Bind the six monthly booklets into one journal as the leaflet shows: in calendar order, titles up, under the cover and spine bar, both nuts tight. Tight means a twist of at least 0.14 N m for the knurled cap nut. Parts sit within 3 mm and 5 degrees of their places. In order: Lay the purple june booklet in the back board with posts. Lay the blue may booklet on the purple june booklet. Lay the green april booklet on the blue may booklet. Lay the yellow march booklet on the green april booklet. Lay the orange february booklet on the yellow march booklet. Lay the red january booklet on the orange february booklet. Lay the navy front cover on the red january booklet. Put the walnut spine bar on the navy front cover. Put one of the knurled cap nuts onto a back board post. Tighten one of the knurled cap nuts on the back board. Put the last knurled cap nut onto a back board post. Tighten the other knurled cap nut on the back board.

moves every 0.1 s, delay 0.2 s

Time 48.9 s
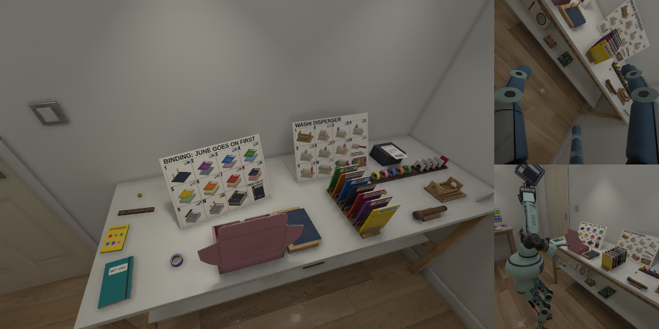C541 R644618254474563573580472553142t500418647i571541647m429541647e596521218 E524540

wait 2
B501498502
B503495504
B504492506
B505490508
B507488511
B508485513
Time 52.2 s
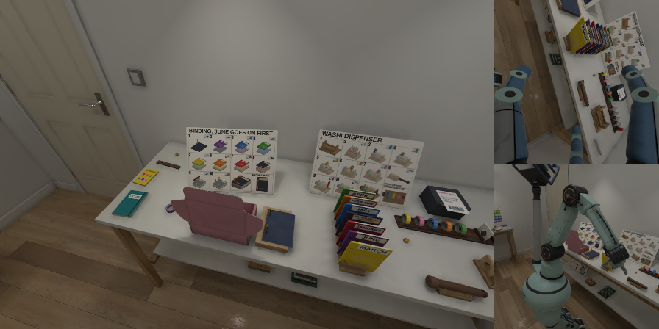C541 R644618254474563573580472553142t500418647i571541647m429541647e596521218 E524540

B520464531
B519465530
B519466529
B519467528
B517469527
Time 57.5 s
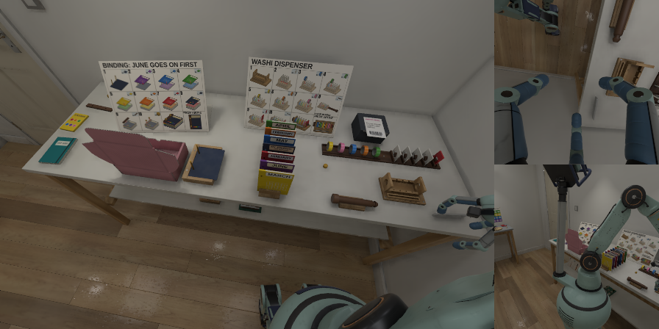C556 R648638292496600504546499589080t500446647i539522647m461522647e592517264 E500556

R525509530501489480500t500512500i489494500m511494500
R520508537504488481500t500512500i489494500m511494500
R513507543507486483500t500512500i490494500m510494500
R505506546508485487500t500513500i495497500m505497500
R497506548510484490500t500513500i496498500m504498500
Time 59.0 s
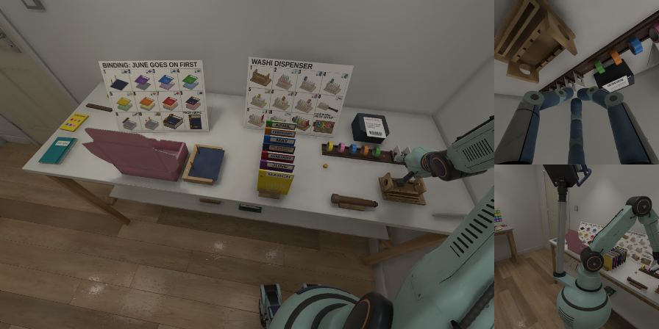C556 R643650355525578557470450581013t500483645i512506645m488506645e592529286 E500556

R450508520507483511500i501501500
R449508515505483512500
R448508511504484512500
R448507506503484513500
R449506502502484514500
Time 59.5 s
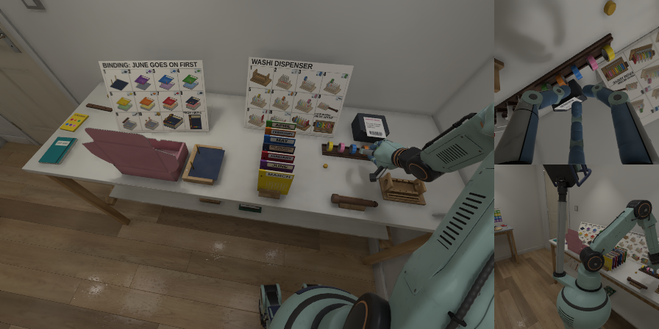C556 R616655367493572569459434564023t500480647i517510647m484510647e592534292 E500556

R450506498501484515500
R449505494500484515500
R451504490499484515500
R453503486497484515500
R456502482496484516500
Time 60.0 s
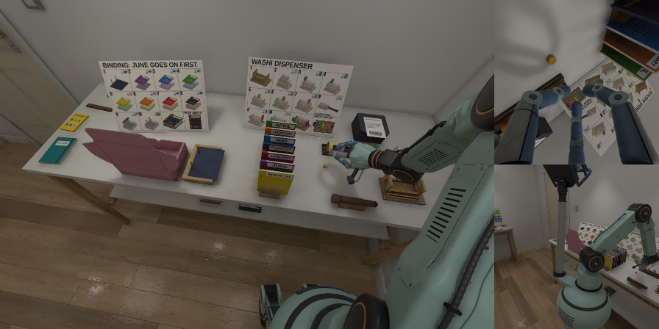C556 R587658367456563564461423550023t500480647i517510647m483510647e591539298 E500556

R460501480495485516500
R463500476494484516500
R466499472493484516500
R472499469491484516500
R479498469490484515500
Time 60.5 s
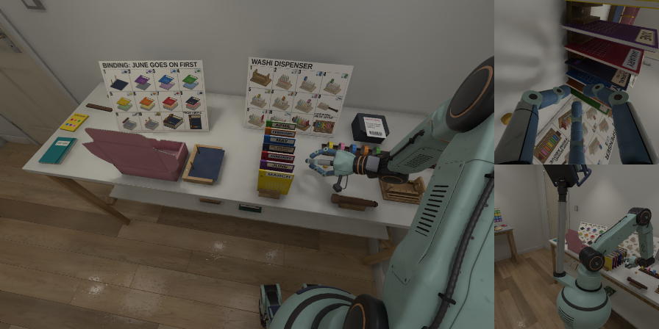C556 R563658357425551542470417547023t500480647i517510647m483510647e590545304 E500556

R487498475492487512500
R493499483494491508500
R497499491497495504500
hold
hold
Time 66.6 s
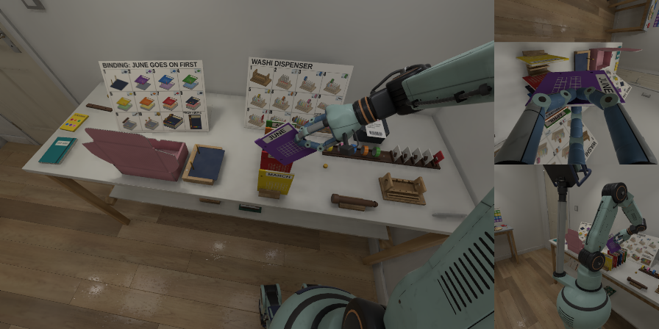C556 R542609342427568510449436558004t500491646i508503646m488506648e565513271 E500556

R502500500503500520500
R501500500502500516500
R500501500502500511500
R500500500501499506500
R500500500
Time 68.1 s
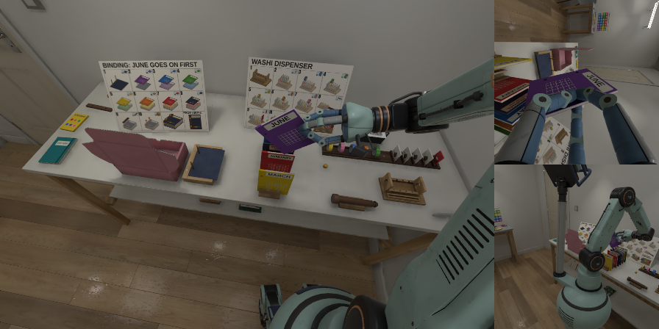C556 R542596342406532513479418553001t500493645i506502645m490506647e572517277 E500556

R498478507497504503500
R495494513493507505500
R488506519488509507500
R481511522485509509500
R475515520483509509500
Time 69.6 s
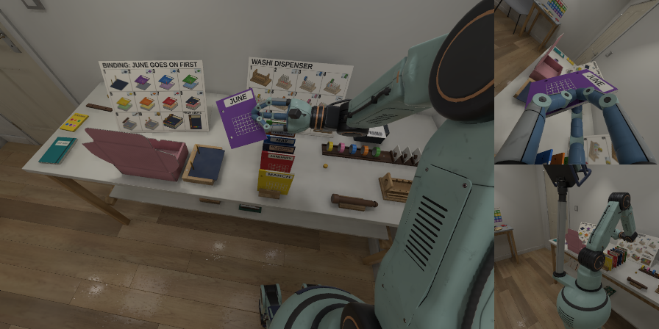C556 R510604360405517526522478595001t500493645i506501645m490506647e563525291 E500556

R471529499480506504500
R473528498480506503500
R476527497480507503500
R479526498479508503500
R484524501480509503500
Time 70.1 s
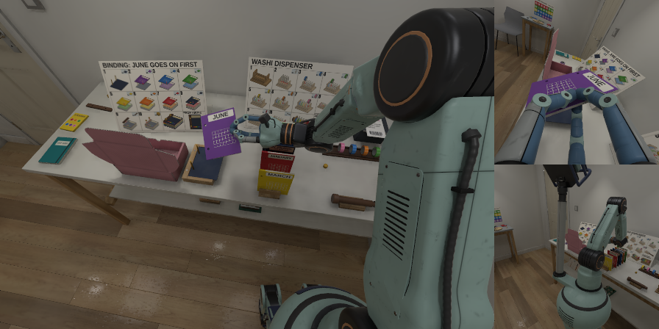C556 R494620360406520528532517593001t500493645i506501645m490506647e555532299 E500556

R492516504485508502500
R498510505491507501500
R500512503496504501500
R500518501
R501525501
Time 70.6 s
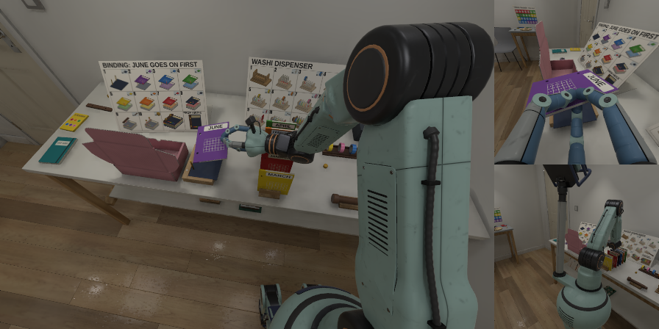C556 R487631362410526535543545578001t500493645i506501645m490506647e549536303 E500556

R501529500
R500530500
R500529500
R500526500499501499500
R500522500
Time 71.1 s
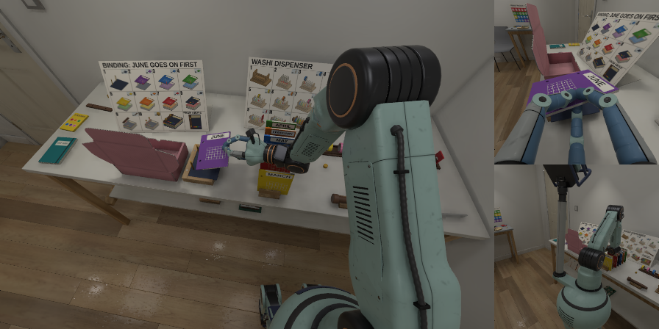C556 R487644362410525535543546578001t500493645i506501645m490506647e548546311 E500556

R501514501
Rm530482476
R497503492497491503500
hold
hold
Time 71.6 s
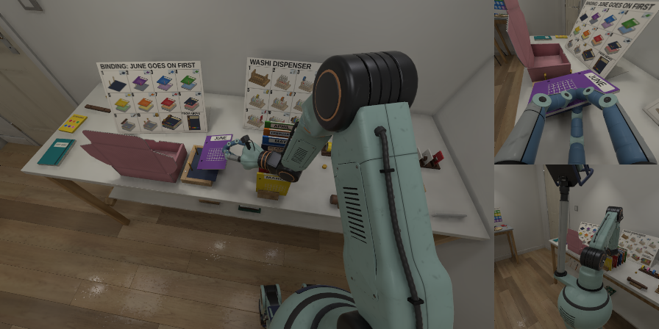C557 R486650364416529546554540574001t500493645i506501645m490506647e543548311 E500556

hold
hold
R500493500500500501500
R500485500
R501475500
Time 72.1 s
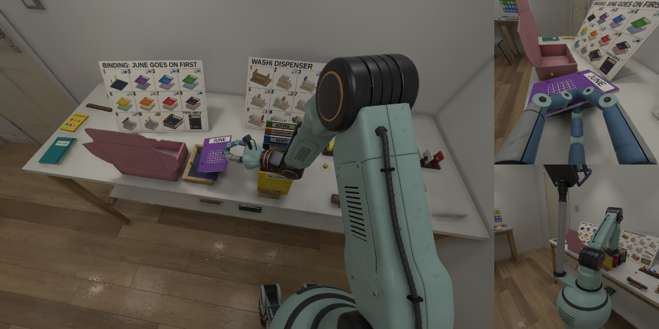C557 R486650363413529541550542576001t500493645i506501645m490507647e546549312 E500556

R501471501501498500500
R501478505507500496500
R501488508514502491500
R499492506517502489500
R496491502518501487500
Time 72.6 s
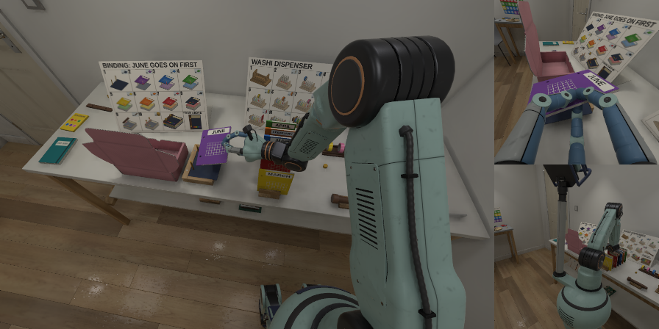C556 R487640364413528541550540577001t500493645i506501645m490507647e547540307 E500556

R494491498518501486500
R493491494517500485500
R492492491516499485500
R492493489515498485500
R492493487515498483500
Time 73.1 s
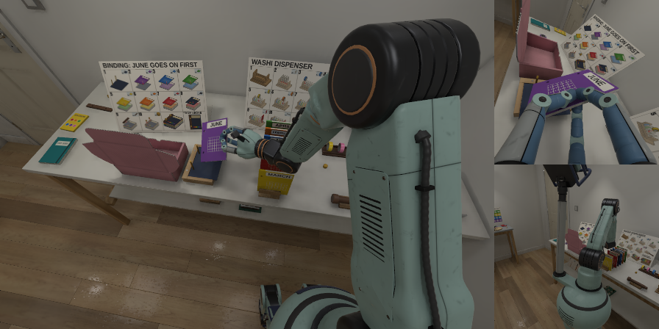C556 R485634365422533554556497583001t500493645i506501645m490507647e543533300 E500556

R494494486515498483500
R495496485514497483500
R496497485513496482500
R498498485512496482500
R500500485512496482500
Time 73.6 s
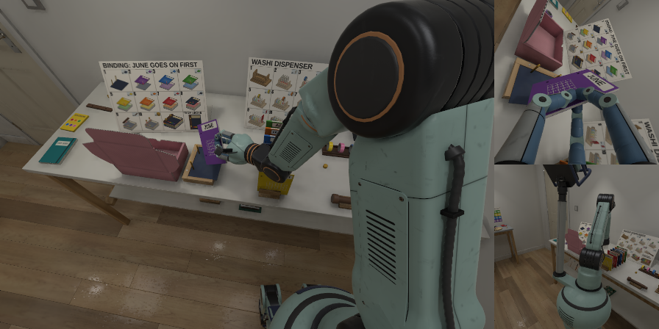C556 R481631359431539561545457579001t500493645i506501645m490506647e540526291 E500556

R503501487511496481500
R506503490510496482500
R507503494507497485500
R506503498504499490500
R503502500503499494500
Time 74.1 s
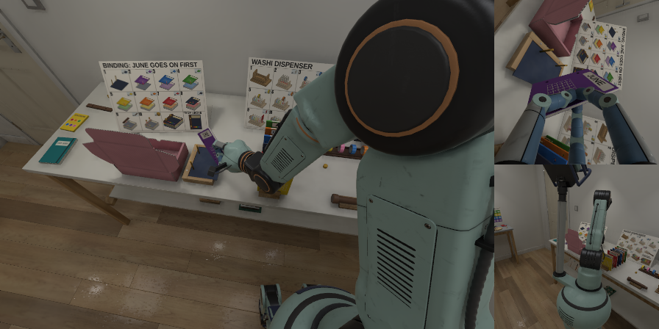C556 R482632352441547565519429568001t500493645i506501645m490506647e538521283 E500556

R501501500501500498500
hold
hold
hold
hold
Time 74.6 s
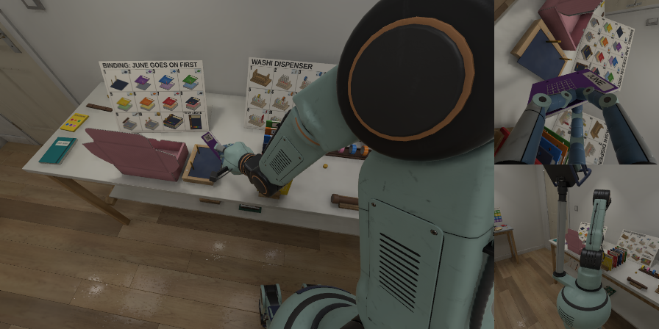C556 R484633351445550567511425565001t500493645i506501645m490506647e538521282 E500556

R499500500
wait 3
R500500500503500502500t500515491i479491485m523486483
R500501500505500504500t500511494i484494490m518489488
R501501500507500505500t500508496i488496493m514491491
R501501499508500506500t500506497i490497495m512492493
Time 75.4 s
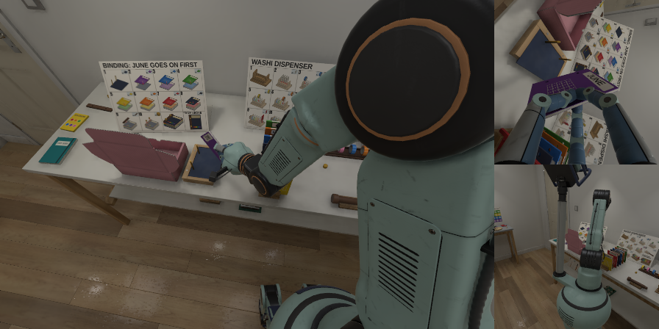C556 R484633351444548568512424564001t500493645i507501645m490507647e537521283 E500556

R500501499510500508500t500504498i492498496m510494494
R500502500511500509500t500503499i494499498m509495496
R501502500511500509500t500502499i495500498m508495496
R501501500511500509500m507496496
R500501500510500508500t500502499i496500498m507496496
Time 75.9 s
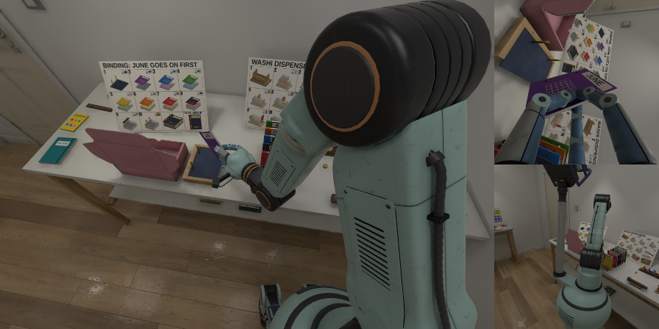C556 R484633351440532573521418553003t500492646i507501646m489507648e533529292 E500556

R500502500510500507500m507496497
R500502500508500506500t500501500i497501499
R500501500506500505500m506497497
R500500500504500503500
hold
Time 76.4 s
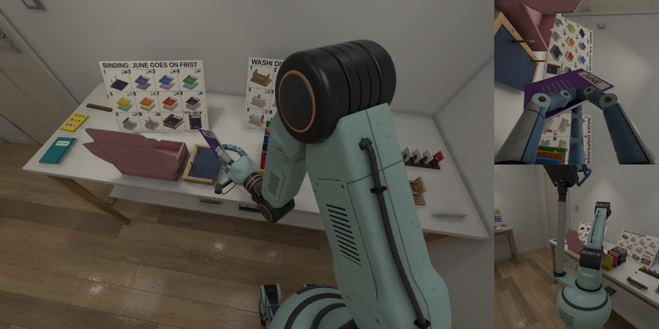C556 R484633351437508577534414537004t500491646i508502646m488507648e529541302 E500556

hold
hold
Ri497500499
hold
Rm506498497
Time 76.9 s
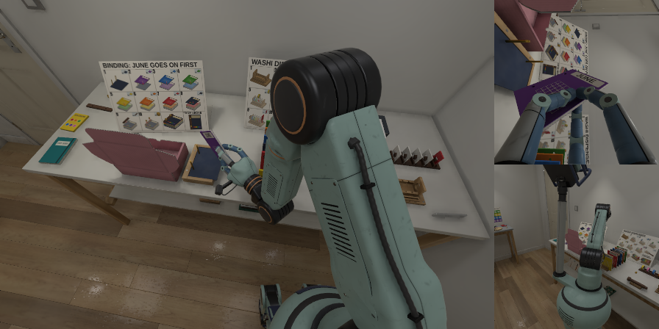C556 R484633351436503577537413534004t500491646i508502647m488507648e528544304 E500556

hold
hold
R500497500503500503500
R500495500506500505500
R500494500508500506500
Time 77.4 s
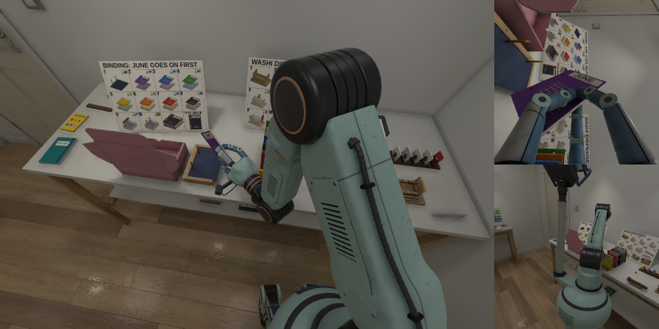C556 R484633351436503577537413534005t500491646i508502647m489507648e528544304 E500556

R500493500509500507500
R500494500507500506500
R500495500506500505500
R500497499
hold
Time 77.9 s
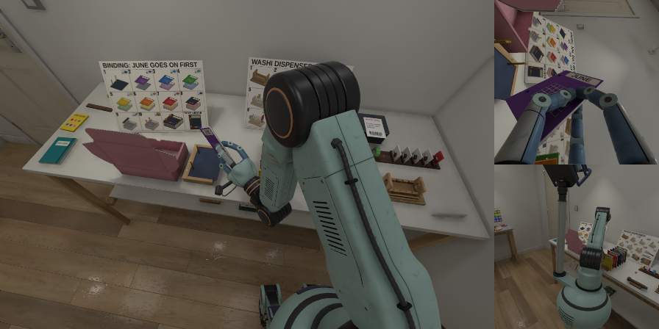C556 R484629351437487576546414523005t500491646i508502647m489507648e526550308 E500556

hold
hold
R500499501t500506497i491496495m512493494
Rt500514492i481491487m522488486
R501501501496500503500t500521487i473486478m530483477
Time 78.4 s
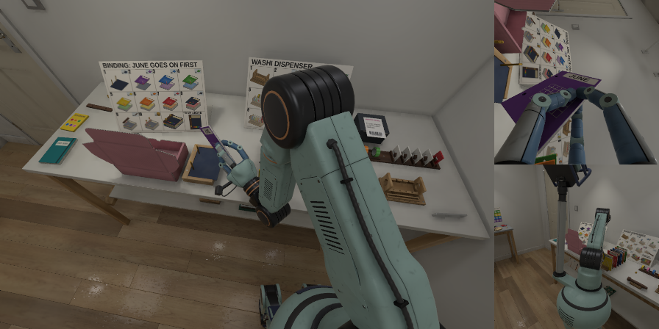C556 R484628351437483576548415520005t500491646i508502647m489507648e525552309 E500556

R502504502492500507500t500521486i472486477m530483476
R502506503487500510500i472487478m530482476
R501507504484500513500
R500506503483500514500
R500506502483500514500
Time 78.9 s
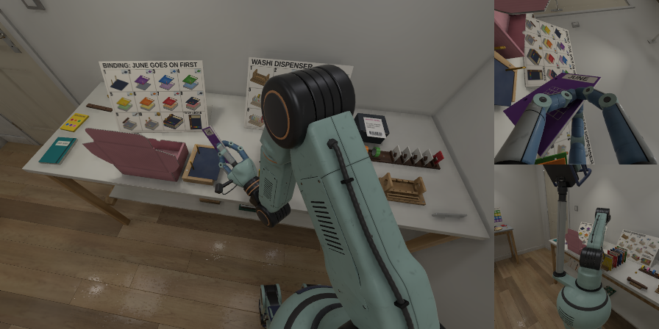C556 R485629352438485577554420528001t500493645i507501646m491507647e525551308 E500556

R500506502483500514500m528481476
R500507502483501515500
R499507501483502515500
R499507501483502515500
R498508501484502515500
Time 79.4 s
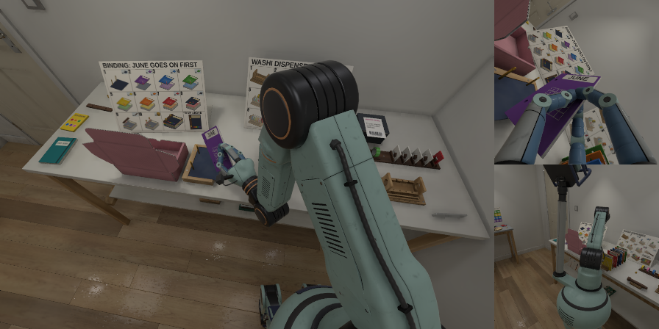C556 R485633354441496581573454551001t500493645i507500646m492508647e525549306 E500556

R498509501484502515500
R498511501484503515500
R498512501484504515500
R497514500484504515500
R496516501485504515500
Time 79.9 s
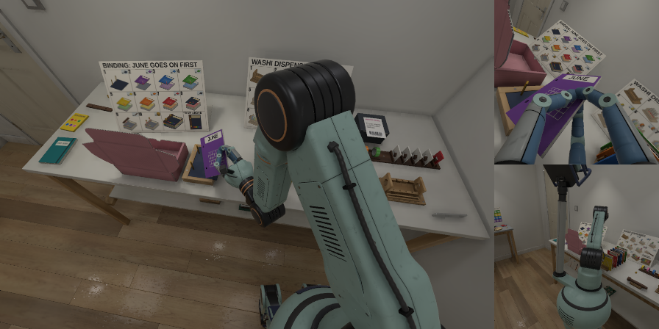C556 R484639354445506583583494555001t500493645i507500646m492508647e523548305 E500556

R496520501485505515500
R496523501486506514500
R496522501489505512500
R497518501492504508500
R499510500496502504500
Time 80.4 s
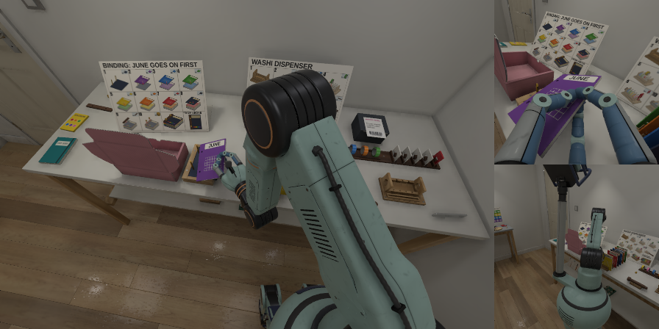C556 R482649355449515585584533544001t500493645i507500646m492508647e518552305 E500556

hold
hold
hold
hold
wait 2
R497501506498502507500
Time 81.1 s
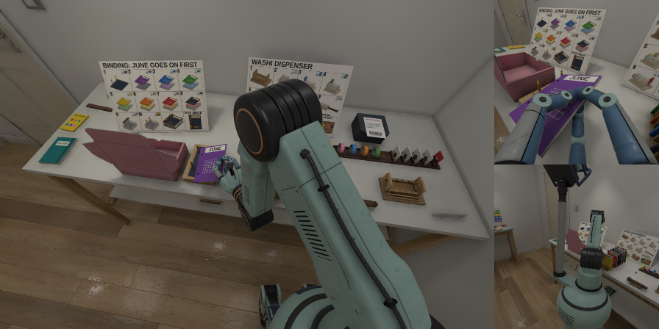C556 R481654355451518585582542539001t500493645i507500646m492508647e516556306 E500556

R493502512496503514500
R492503514495503515500
R493503514496503514500
R493503513497503511500
R493504512498502508500
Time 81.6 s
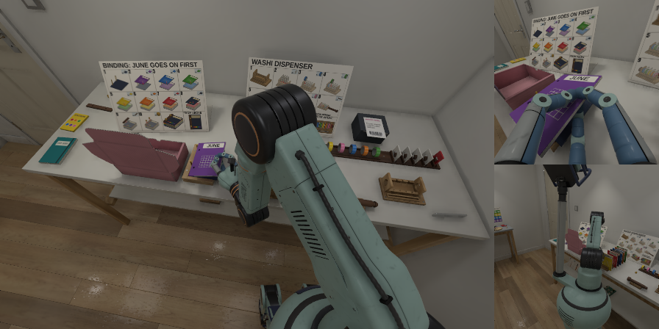C556 R479655360452514586574558532001t500493645i507500646m492508647e515559307 E500556

R493504511499501506500
R494505511500500503500
R497506507
R499507502
R501508500500500501500
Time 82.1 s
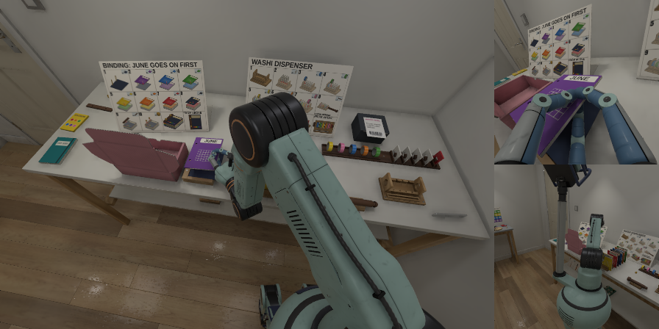C556 R475657367452510587568567529001t500493645i507500646m492508647e513564309 E500556

R501509500
R500506499500500500500
hold
R499501500
R498501501
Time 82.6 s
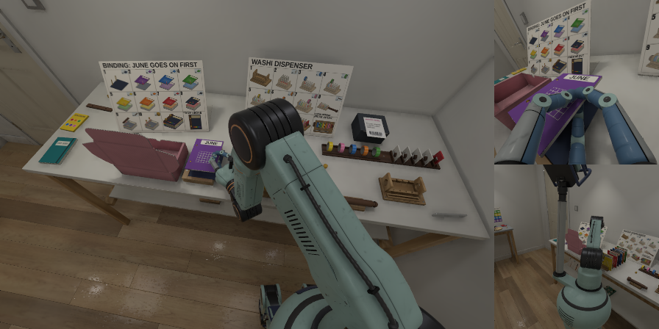C556 R475661367452510587567568529001t500493645i507500646m492508647e512568310 E500556

R498502501500500497500
R499502500499500495500
R500503500499500494500
R500503500499500494500
R500502500
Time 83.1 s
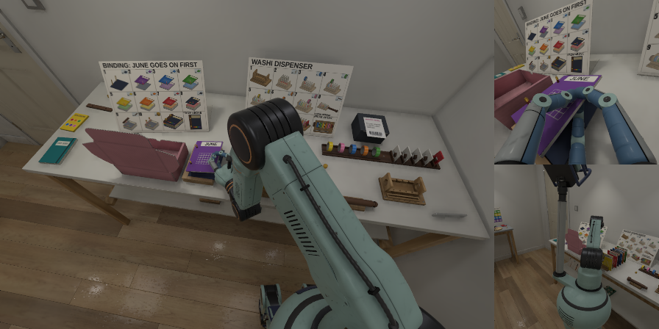C556 R474662367453513587571564529001t500493645i507500646m493508647e512567310 E500556

hold
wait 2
Rt500511494i485494490m515489490
R500499499t500501500i499500500m501500500
R501498499500500499500t500498500i502501500m498501500
Rt500496500i503502500m497502500
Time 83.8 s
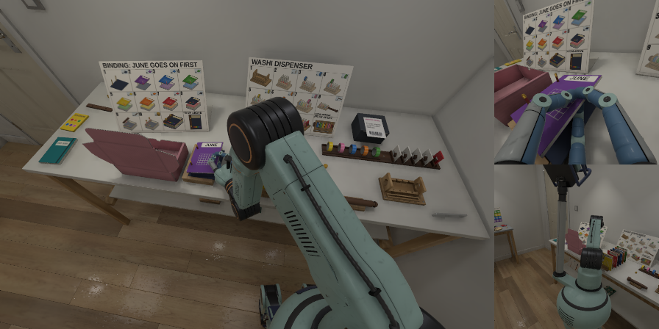C556 R475663367453515587573562528001t500493645i507500646m492508647e512566309 E500556

Rt500494500i506505500m495501499
R502499499t500494500i505506500m494499499
R508499496t500495501m495498499
R514500492t500494501i504505501m493499499
R519499490
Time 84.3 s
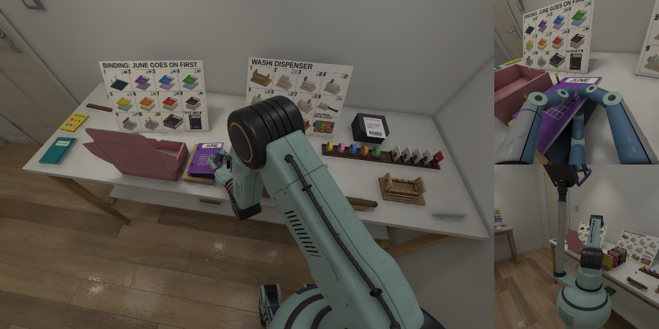C556 R475662366453516587574561528014t500487646i513504646m486511647e512565309 E500556

R519496490m496500499
R514493492m499500500
R508490495i501501500m502500501
R498482499501496499500m503500501
R489473501503493497500
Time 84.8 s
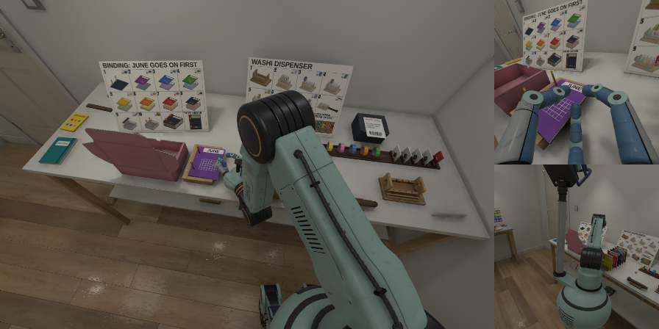C556 R484660362453516587574561528025t500481647i517509647m480510646e516563311 E500556

R485462505507490496500
R486454510509488495500
R492451515512488494500
R499453518514488494500
R506457521516489494500
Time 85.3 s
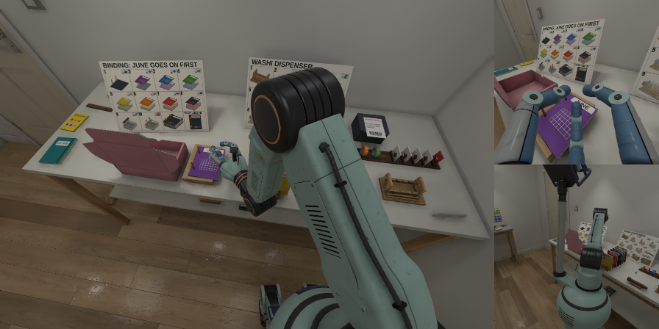C556 R479643363442511581572553544024t500481647i517510647m482510647e523550306 E500556

R512461522517491493500
R517464523518492492500
R521468521518493492500
R525471521519493492500
R528476520519494491500
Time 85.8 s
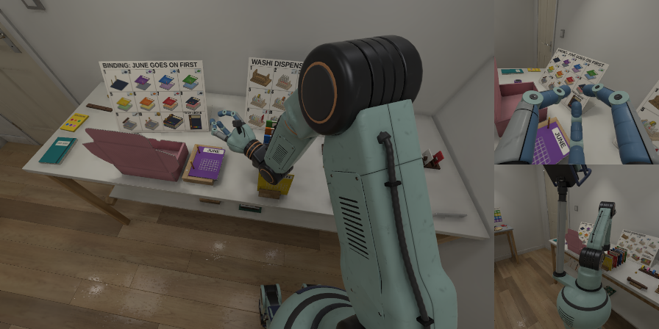C556 R482620374429497570567526569024t500481647i517510647m482510647e538539304 E500556

R532481518518494490500
R534484516517494489500
R538489514517495488500
R540494511517495488500
R542499509517495487500
